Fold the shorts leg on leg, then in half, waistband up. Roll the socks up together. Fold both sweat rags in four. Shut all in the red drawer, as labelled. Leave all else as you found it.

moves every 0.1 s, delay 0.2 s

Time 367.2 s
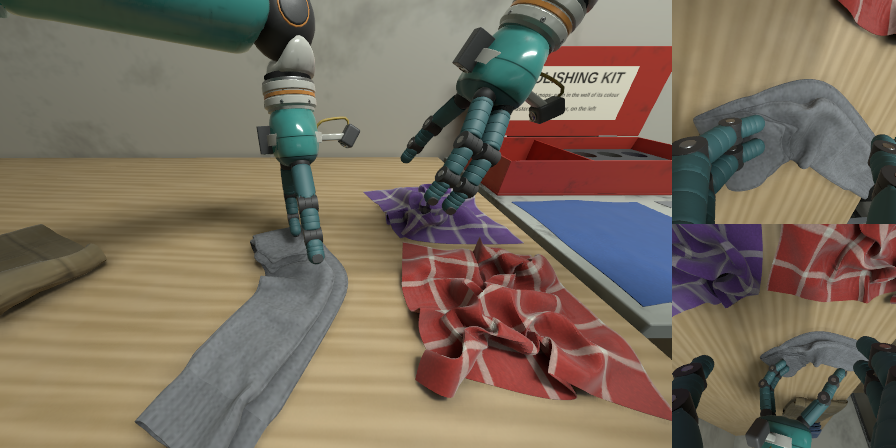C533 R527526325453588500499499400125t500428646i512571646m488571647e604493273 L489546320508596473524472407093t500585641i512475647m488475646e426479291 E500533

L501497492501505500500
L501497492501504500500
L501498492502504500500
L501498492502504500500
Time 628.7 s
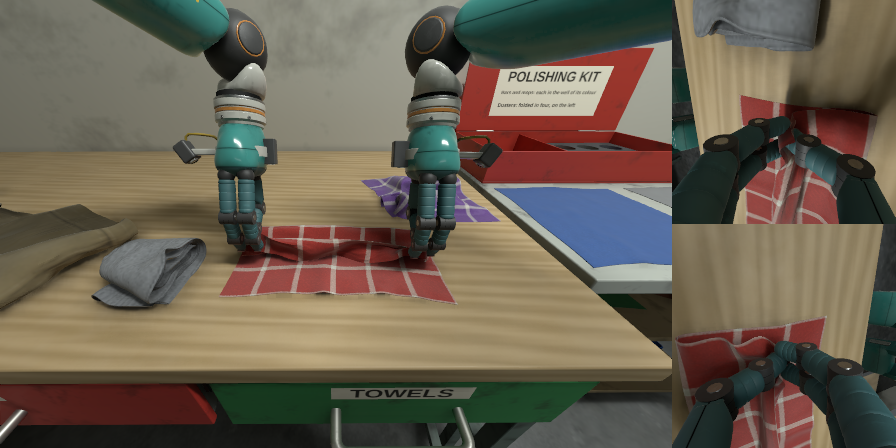C533 R530548315500593463500463407000t500494645i512500646m488503647e583480286 L472550317501593463500537593000t500507645i512497647m488496646e429459289 E500533

R501496505 L500495506498500501500
R500497503499500499500 L500496504
R500498502
L500499501
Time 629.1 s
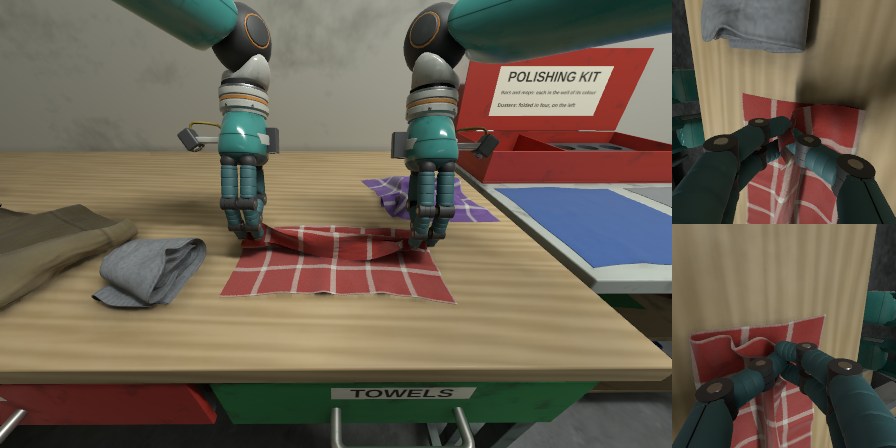C533 R531546317500592460500460408000t500494645i512500646m488503647e580479286 L472547320500592460500540592000t500507645i512497647m488496646e432461289 E500533

hold
L500500500
Rt500521488i500487493m500483491 Lt500480489m500515492
R500500498t500510493i500497497m500493495 L500500499t500491494i500506496m500505496
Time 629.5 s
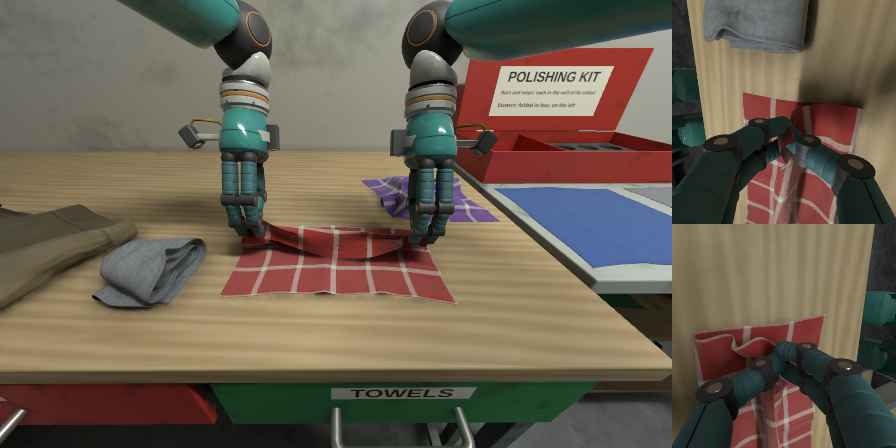C532 R531546317501591460500460409000t500494645i512500645m488503647e579479287 L472546321500591459500541591000t500507645i512497647m488496646e432461289 E500533

R500499497t500489499i500517501m500514499 L500499498t500511499i500485500m500486500
R500499497t500474500i500526501m500522499 L500499497t500525500i500478500m500473500
R500499497t500471501i500528502m500530500e502496500 L500499497t500528501i500470500m500472501
R500499497i500523501m500521501 L500499496t500519501i500478500
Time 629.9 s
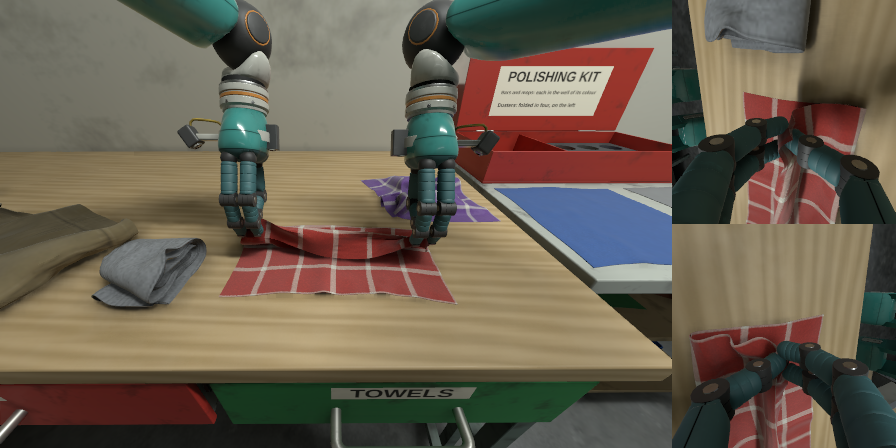C533 R531546317501592460500460408000t500490644i512507645m488508646e580479287 L472546320500591460500540591002t500511644i512492646m488491645e432460289 E500533

R500498497t500492500i500513500 L500498497i500488500
R500499497i500506500 L499499497m500497500
R500499497m500501500 L500499497
R500498497 L500498497
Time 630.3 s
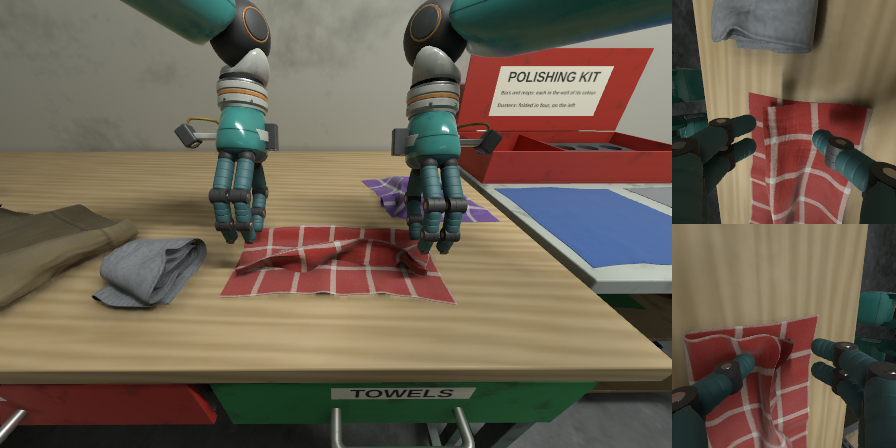C533 R530545315501592460500460408050t500465645i512533647m488532647e581478286 L472546319500591460500540591050t500534645i512468646m488467646e431459289 E500533

R501498497 L500498497
R500499497 L500499497
R500499497 L500499498
R500499497 L500498498
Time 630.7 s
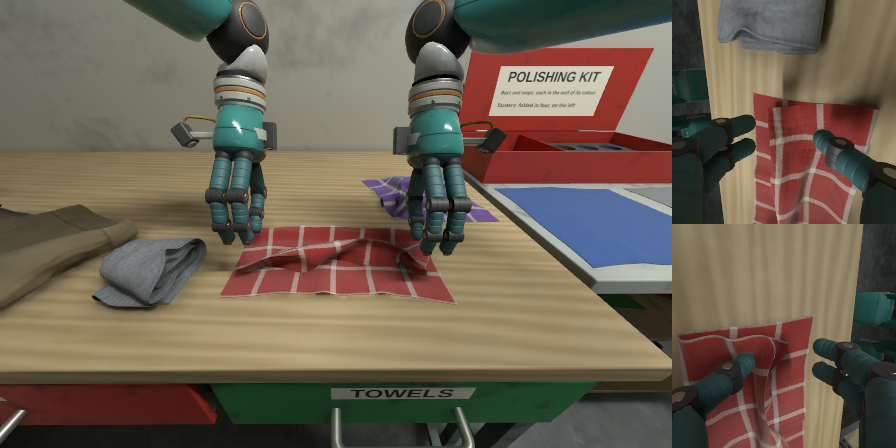C533 R531544314501592460500460408050t500466646i512533647m488533647e582477286 L472545317500591459500541591050t500534645i512467646m488467646e430458289 E500533

R500498498 L500498497
R500498498 L500499497
R500498497 L500499498
R500498497 L500498498
